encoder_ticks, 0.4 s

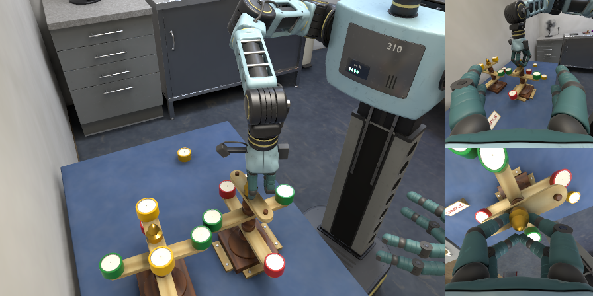R joints 106 4 -111 64 -66 81 7, 532 0 230, -2 -1 -100, -68 -74 2, 23, tips 18 -19 131, 19 20 131, -19 6 126, -19 -5 126. L joints 24 52 -4 82 136 -86 8, 498 279 331, 16 -99 -7, -98 -15 -13, 112, tips 19 66 131, 19 -66 131, -19 -66 131, -19 66 131. Torso joints 740. Base. Camera 955 352 808, -51 -57 -65, -74 67 -1
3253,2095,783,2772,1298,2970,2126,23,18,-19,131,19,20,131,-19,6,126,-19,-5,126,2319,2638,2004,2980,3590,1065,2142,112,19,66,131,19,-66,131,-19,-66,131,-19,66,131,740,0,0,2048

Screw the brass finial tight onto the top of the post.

3261,2052,736,2689,1357,2953,2775,8,18,0,123,19,-10,116,-19,-6,119,-19,7,119,2317,2638,2005,2981,3590,1065,2141,112,19,66,131,19,-66,131,-19,-66,131,-19,66,131,740,0,0,2048
